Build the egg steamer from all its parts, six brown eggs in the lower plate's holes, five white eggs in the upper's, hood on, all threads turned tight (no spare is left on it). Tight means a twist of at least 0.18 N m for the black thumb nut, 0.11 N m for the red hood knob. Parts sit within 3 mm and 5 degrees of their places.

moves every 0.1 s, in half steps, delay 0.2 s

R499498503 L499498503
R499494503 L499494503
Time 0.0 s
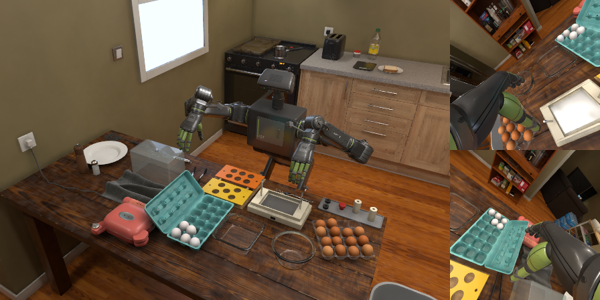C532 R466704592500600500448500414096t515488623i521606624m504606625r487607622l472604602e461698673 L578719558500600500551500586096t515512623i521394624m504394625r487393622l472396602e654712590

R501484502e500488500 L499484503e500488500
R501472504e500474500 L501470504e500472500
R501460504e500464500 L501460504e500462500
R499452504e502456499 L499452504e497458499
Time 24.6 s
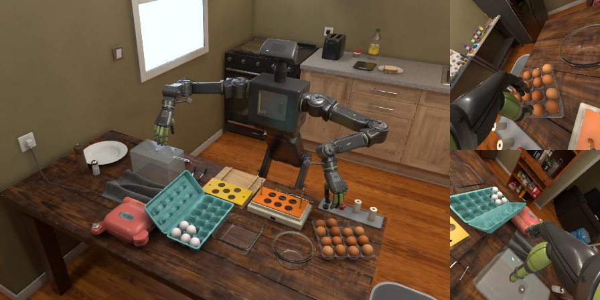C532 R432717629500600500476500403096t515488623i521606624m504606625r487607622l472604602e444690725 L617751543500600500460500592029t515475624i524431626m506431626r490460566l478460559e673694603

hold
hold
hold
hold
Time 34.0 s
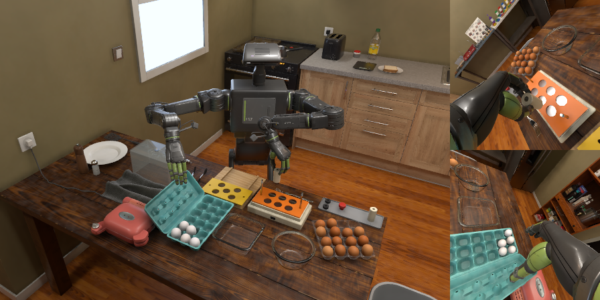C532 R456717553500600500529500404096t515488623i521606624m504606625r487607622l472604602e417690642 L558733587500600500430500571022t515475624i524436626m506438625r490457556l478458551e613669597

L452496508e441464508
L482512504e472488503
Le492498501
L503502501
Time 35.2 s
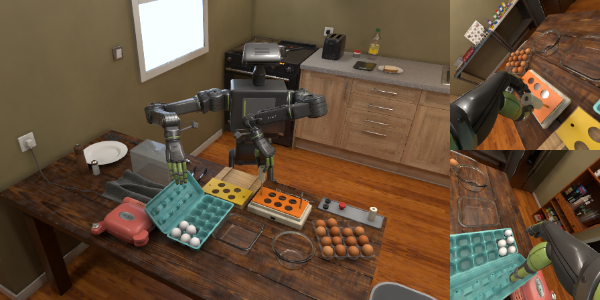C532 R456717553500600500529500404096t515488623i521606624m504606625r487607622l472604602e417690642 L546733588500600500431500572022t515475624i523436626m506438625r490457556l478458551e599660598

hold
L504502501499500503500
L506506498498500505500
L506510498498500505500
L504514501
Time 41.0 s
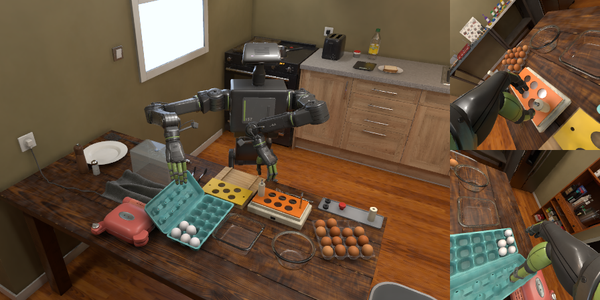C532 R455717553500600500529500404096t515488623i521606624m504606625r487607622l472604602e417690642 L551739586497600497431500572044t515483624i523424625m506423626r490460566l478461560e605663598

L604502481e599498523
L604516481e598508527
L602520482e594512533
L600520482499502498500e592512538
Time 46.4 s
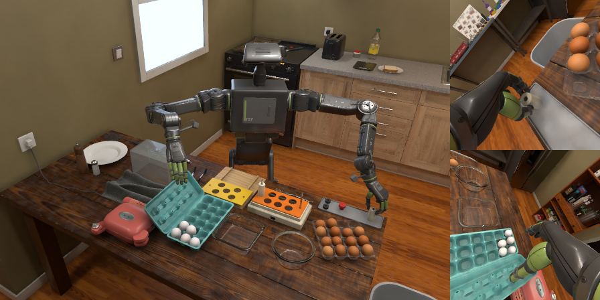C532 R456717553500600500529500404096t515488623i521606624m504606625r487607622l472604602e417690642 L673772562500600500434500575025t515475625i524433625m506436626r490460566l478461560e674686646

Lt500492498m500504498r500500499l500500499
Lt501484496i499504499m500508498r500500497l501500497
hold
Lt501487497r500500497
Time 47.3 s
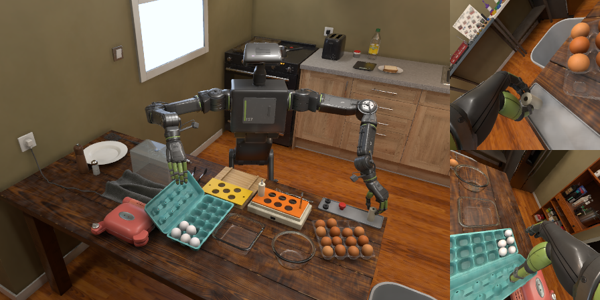C532 R456717553500600500529500404096t515488623i521606624m504606625r487607622l472604602e417690642 L673772562500600500434500575023t515474624i524434625m506437625r490460561l479460555e674686646

L499490503i499505499m500508497r500499497l500500498
L499478503t501485496i499506499l500499498
L486462503
L459450504500502500500r499499499
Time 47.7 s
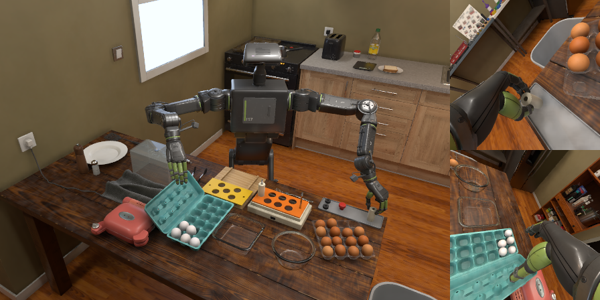C532 R456717553500600500529500404096t515488623i521606624m504606625r487607622l472604602e417690642 L673771562500600500434500575023t515474624i524434625m507437625r490460558l479460553e674686647

L429446503500504500500l500499499
L410448504500506500500t501484496i499507498m499509496r500499499
L400452505500506500500t501483495m499510496r500498499e488482472
L396452504500506500500
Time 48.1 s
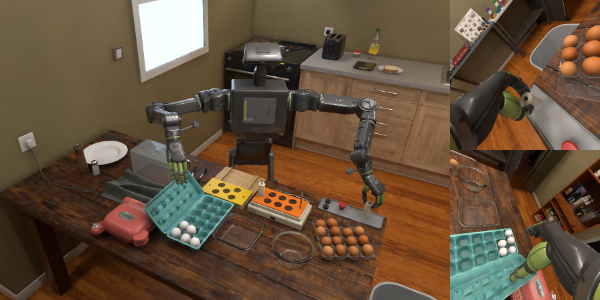C532 R456717553500600500529500404096t515488623i521606624m504606625r487607622l472604602e417690642 L662761563500600500435500576023t515473624i524434625m507437625r490459557l478459551e674684647

L396454504500506500500
L396454504500506500500
L398454506500506500500
L398454506502506499500e465472442
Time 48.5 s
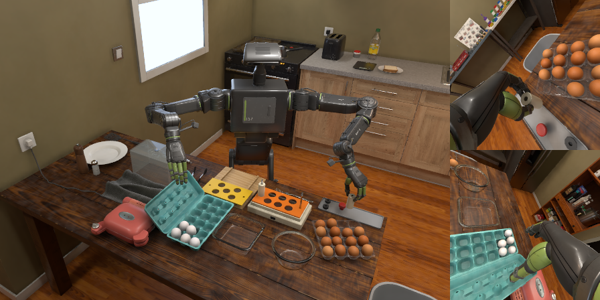C532 R456717553500600500529500404096t515488623i521606624m504606625r487607622l472604602e417690642 L640751563500600499439501579022t515473624i524434625m506437625r490457556l478458551e671680639

L398454504503506501500e458466438
L398454506501506502500e454466442
L398454506500506500500
L398452506500506500500
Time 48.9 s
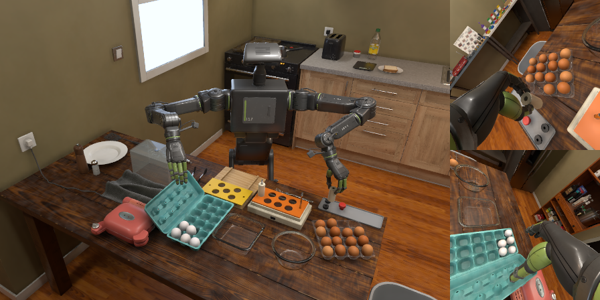C532 R456717553500600500529500404096t515488623i521606624m504606625r487607622l472604602e417690642 L618742563500600500442500582022t515473624i524434625m506437625r490457556l478458551e662674627

L404456504
L410462504500504500500
L434480504500504500500e449480463
L465506504
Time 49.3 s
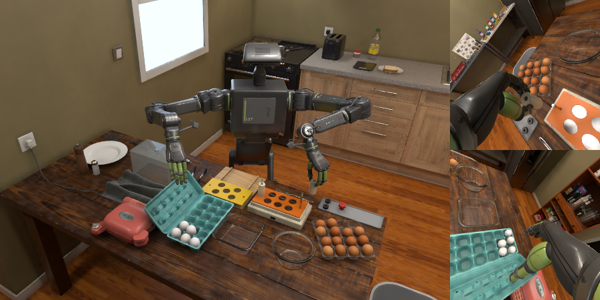C532 R456717553500600500529500404096t515488623i521606624m504606625r487607622l472604602e417690642 L596732564500600500445500584022t515473624i524434625m506437625r490457556l478458551e649669614

L492518503501502502500
hold
hold
hold
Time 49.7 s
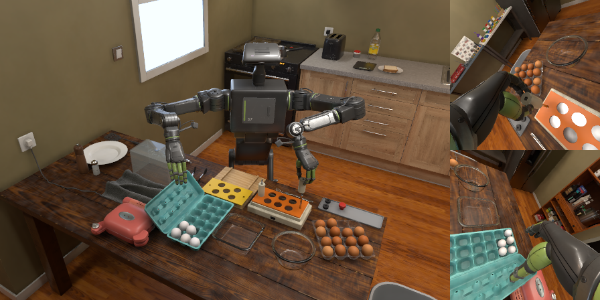C532 R456717553500600500529500404096t515488623i521606624m504606625r487607622l472604602e417690642 L589733564500600500447500585022t515473624i524434625m506437625r490457556l478458551e646668612

hold
L503500501
L506504500499500498500
L507512502
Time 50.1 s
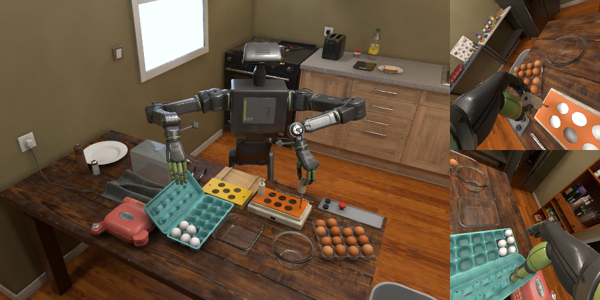C532 R456717553500600500529500404096t515488623i521606624m504606625r487607622l472604602e417690642 L589733564500600500447500585022t515473624i524434625m506437625r490457556l478458551e646668612

L505516502
L503516501
L503514501
hold
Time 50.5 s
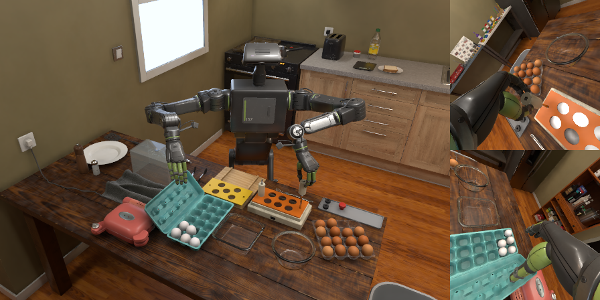C532 R456717553500600500529500404096t515488623i521606624m504606625r487607622l472604602e417690642 L589736564501600500447500585022t515473624i524434625m506437625r490457556l478458551e646670611

hold
hold
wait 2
L503500503
hold
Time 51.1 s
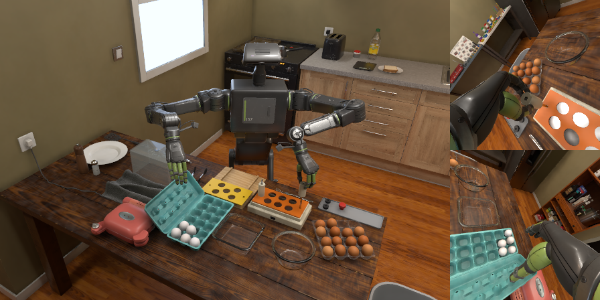C532 R456717553500600500529500404096t515488623i521606624m504606625r487607622l472604602e417690642 L589738564501600500447500585022t515473624i524434625m506437625r490457556l478458551e646671611

hold
L503498501t500484496
hold
hold
L503500501
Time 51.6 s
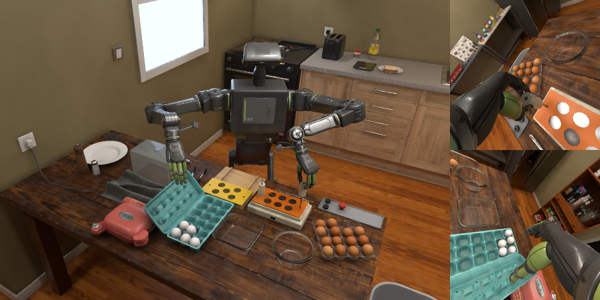C532 R456717553500600500529500404096t515488623i521606624m504606625r487607622l472604602e417690642 L590738564501600500447500585022t515473624i524434625m506437625r490457556l478458551e646671611

L503504501
L503508501
L501508502
L501504502
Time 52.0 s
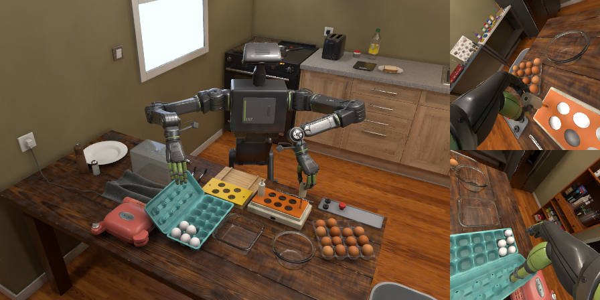C532 R456717553500600500529500404096t515488623i521606624m504606625r487607622l472604602e417690642 L590739564501600500447500585022t515473624i524434625m506437625r490457556l478458551e646672611

hold
hold
L501506502
L501516502
L501528502501500502500
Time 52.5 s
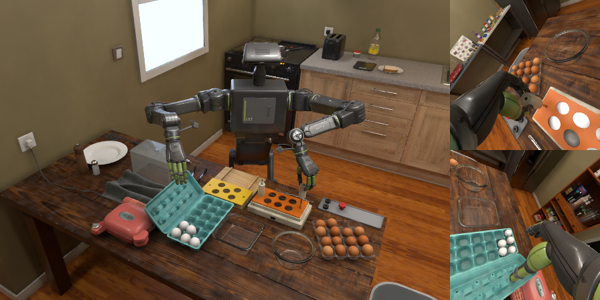C532 R456717553500600500529500404096t515488623i521606624m504606625r487607622l472604602e417690642 L590740564501600500447500585022t515473624i524434625m506437625r490457556l478458551e646672610

L501534502
L503536503
L503538503e491514493
L503538501
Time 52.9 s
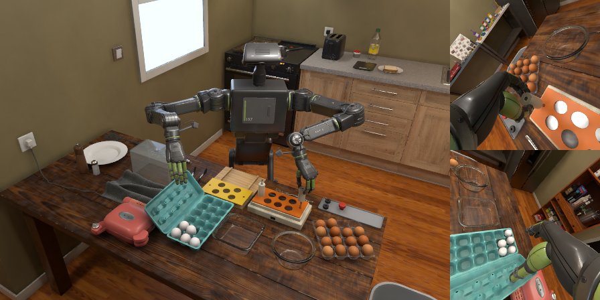C532 R456717553500600500529500404096t515488623i521606624m504606625r487607622l472604602e417690642 L589747564500600501447500585022t515473624i524434625m506437625r490457556l478458551e645677609

L501534502
L501526502
L501516502
hold
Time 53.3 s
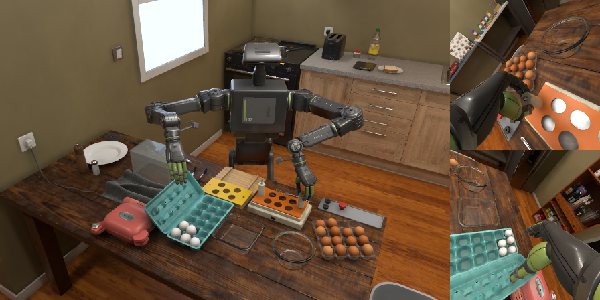C532 R456717553500600500529500404096t515488623i521606624m504606625r487607622l472604602e417690642 L590755564500600501447500585022t515473624i524434625m506437625r490457556l478458551e644680608

hold
hold
Lt500492498i500504499m500505498
Lt500499500i500501500m500501500
Lt500502500i500498500m500498500
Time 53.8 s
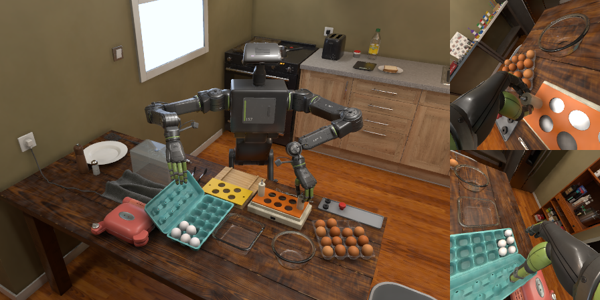C532 R456717553500600500529500404096t515488623i521606624m504606625r487607622l472604602e417690642 L589757564500600500447500585023t515473624i524434625m506437625r490457556l478458551e644680608

Lt500504500i500495500m500496500
Lt500509500i500489500m500487500r500501502l500501501
Lt500509500m500487500r500503503l501503503
Lt500505500i500494500m500491500r500502506l501502505
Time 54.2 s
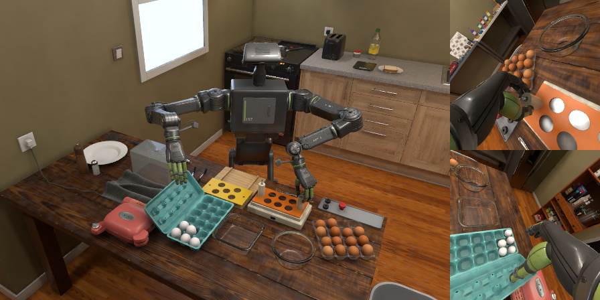C532 R456717553500600500529500404096t515488623i521606624m504606625r487607622l472604602e417690642 L590756564500600500447500585029t515477625i524431625m506434625r490457556l478458551e644680608

Lr500501504l500501504
Ll500500502
Lr500500502l500499503
hold
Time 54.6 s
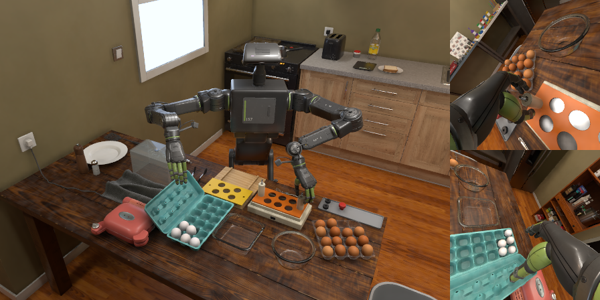C532 R456717553500600500529500404096t515488623i521606624m504606625r487607622l472604602e417690642 L590756564500600500447500585045t515483625i524424625m506423625r490459561l478461556e644680608

Lr500500502
Lr500500502l500500502
L503496503r500500502
L503488503r500500502
L501476502l501501501
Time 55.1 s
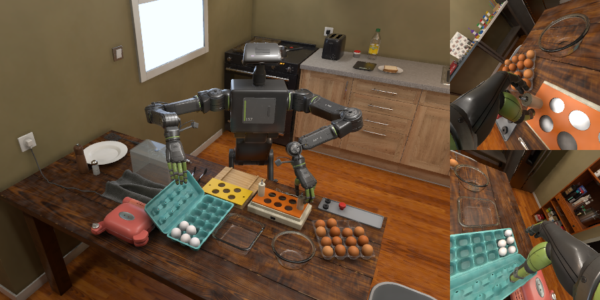C532 R456717553500600500529500404096t515488623i521606624m504606625r487607622l472604602e417690642 L590756564500600500447500585045t515483625i524424625m506423625r490459564l478460559e644680608

L503458501500498500500
L508436499500496500500
L525436492498488501500e513466514
L548460479497476503500e519480517
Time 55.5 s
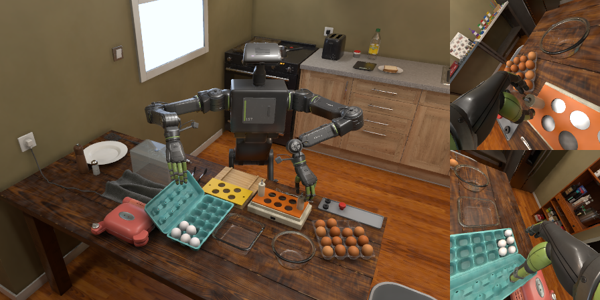C532 R456717553500600500529500404096t515488623i521606624m504606625r487607622l472604602e417690642 L590750564500600501446500584045t515483625i524424625m506423625r490459566l479461560e646676610

L565490469495468504500e523498517
L571512467493466505500
L571524467493464505500
L571526467495464504500
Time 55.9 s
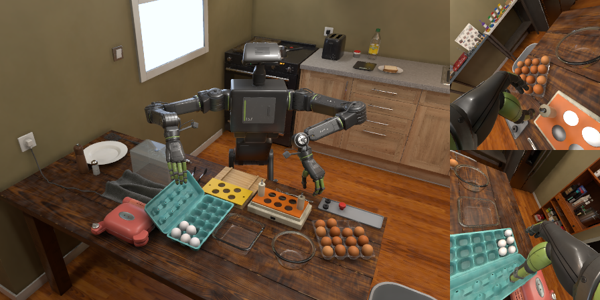C532 R456717553500600500529500404096t515488623i521606624m504606625r487607622l472604602e417690642 L600743558498600497432501573045t515483625i524424625m506423625r490459566l479461560e650675613

L567532468495466504500
L566542471493466505500
L557556476495470504500e499530496
L542570481497478503500e493530492
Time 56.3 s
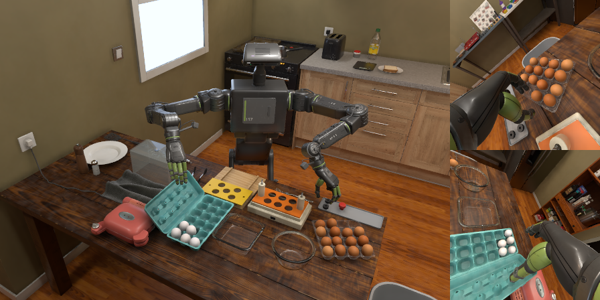C532 R456717553500600500529500404096t515488623i521606624m504606625r487607622l472604602e417690642 L615750551496600493415500553045t515483625i524424625m506423625r490459566l479461560e652681615

L524564490496488501500e487528487
L510546499
L503524501
L501508502500500500500
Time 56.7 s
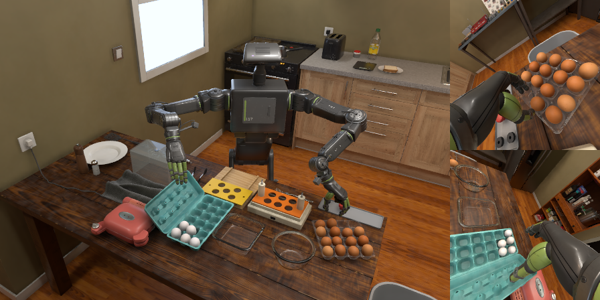C532 R456717553500600500529500404096t515488623i521606624m504606625r487607622l472604602e417690642 L623764547495599490408500540045t515483625i524424625m506423625r490459566l479461560e651686613

hold
hold
hold
L499508503t500502500i500497500m500497500
L499520503
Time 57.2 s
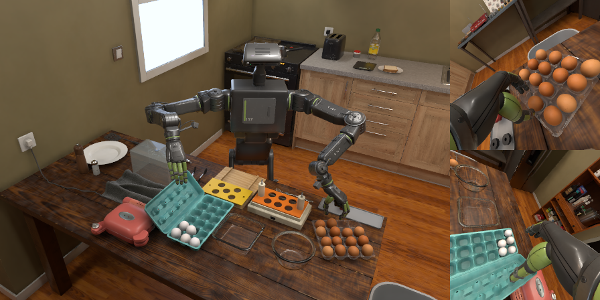C532 R456717553500600500529500404096t515488623i521606624m504606625r487607622l472604602e417690642 L623766547496599490408500540045t515483625i524424625m506423625r490459566l479461560e650687613

L498530501
L500534500
L501532502
L501522502
